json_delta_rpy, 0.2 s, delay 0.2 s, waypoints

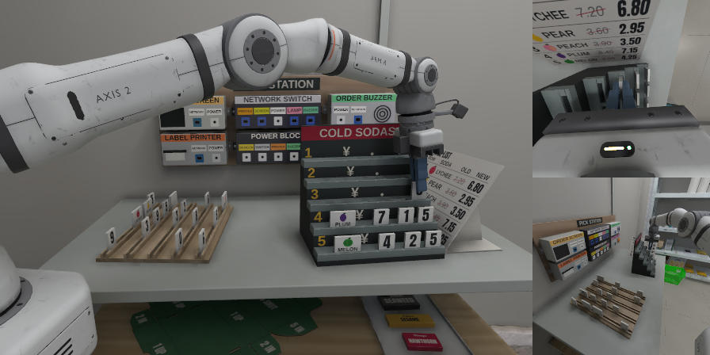R 541 -617 135, 3 -14 -99, -97 -25 0, 4. Camera -226 -404 337, 96 15 -24, 15 -99 -1

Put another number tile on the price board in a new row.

{"arm": {"position": {"x": 0.1, "y": -0.1, "z": -6.3}, "rotation": {"roll": 0.0, "pitch": -0.1, "yaw": 0.0}, "grip": 0.17}}
